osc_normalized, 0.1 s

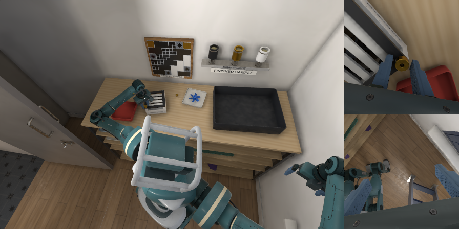R 362 -441 283, 0 0 -100, 0 -100 0, 110. L 287 485 102, 0 0 -100, -99 13 0, 31. Base. Camera -67 -175 1055, 37 41 -84, 66 -75 -7

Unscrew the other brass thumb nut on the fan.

[0.000, 0.000, 0.000, 0.000, 0.000, 0.000, -1.00, 0.000, 0.000, 0.000, 0.000, 0.001, -0.352, 0.44, 0.000, 0.000, 0.000]
